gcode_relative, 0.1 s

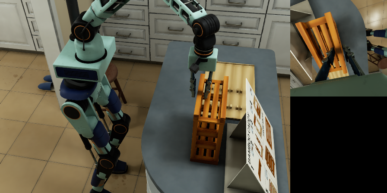R 551 -255 272, 0 0 -100, -100 2 0, 33. Base. Camera 577 -1245 1130, -17 72 -67, 98 20 -4

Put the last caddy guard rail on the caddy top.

G91 G1 X0.0 Y0.0 Z10.0
